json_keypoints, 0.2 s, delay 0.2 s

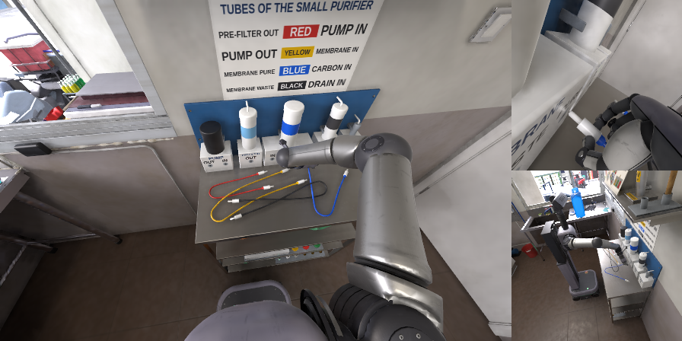R 573 -305 32, 35 -22 -91, -7 -97 21, 3, tips 17 28 90, 16 48 92, 6 38 52, -9 36 46. Base. Head -8 52. Camera 126 -12 606, 61 -8 -79, -14 -99 0
{"arm": {"points": [530.5, -278.1, 141.1, 573.4, -293.8, 29.6, 571.8, -316.1, 34.4], "thumb": [17.4, 27.5, 90.3], "index": [16.3, 48.0, 92.5], "middle": [5.6, 37.9, 52.3], "ring": [-8.6, 36.4, 46.5]}, "base": [0.0, 0.0, 0.000], "head": [-0.139, 0.908]}

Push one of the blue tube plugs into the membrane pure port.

{"arm": {"points": [531.7, -277.1, 143.0, 569.5, -291.7, 29.6, 569.3, -311.3, 33.8], "thumb": [17.8, 35.8, 87.0], "index": [17.4, 39.5, 87.7], "middle": [5.7, 37.7, 52.7], "ring": [-8.6, 36.0, 46.6]}, "base": [0.0, 0.1, 0.000], "head": [-0.138, 0.907]}
